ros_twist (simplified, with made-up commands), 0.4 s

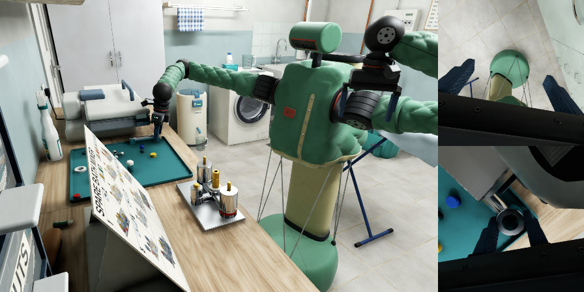R 609 -450 896, 12 -14 -98, -75 -66 0, 39. L 416 360 1157, -1 0 -100, 50 -86 0, 110. Base. Camera 1227 622 1384, -63 -66 -41, -73 68 2

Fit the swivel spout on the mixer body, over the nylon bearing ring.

right_twist: {linear: {x: 0.016, y: 0.081, z: 0.105}, angular: {x: 0.00, y: 0.00, z: -0.49}}
right_gripper: {position: 0.030}
left_twist: {linear: {x: 0.000, y: -0.001, z: 0.000}, angular: {x: 0.00, y: 0.00, z: 0.00}}
left_gripper: {position: 0.110}
cmd_vel: {linear: {x: 0.000, y: 0.000}, angular: {z: 0.000}}
